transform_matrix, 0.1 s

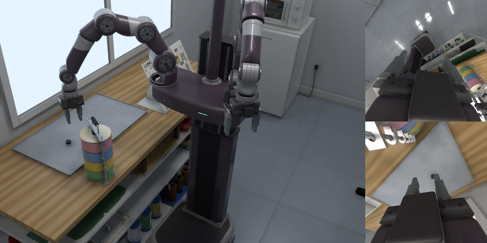R 362 -461 202, 0 2 -100, 88 -47 -1, 42. L 270 283 387, 1 0 -100, 71 -71 1, 94. Base. Camera 1352 652 1174, -72 -41 -56, -51 86 4
right matrix: 0.474 0.881 0.000 0.362 0.881 -0.474 0.016 -0.461 0.014 -0.008 -1.000 0.202; gripper: 0.042
left matrix: 0.709 0.705 0.006 0.270 0.705 -0.709 -0.002 0.283 0.003 0.006 -1.000 0.387; gripper: 0.094
base: 0.000 0.000 0.000

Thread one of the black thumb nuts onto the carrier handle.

right matrix: 0.467 0.885 0.002 0.350 0.884 -0.467 0.004 -0.502 0.005 0.000 -1.000 0.153
left matrix: 0.709 0.705 0.006 0.270 0.705 -0.709 0.000 0.282 0.004 0.004 -1.000 0.387
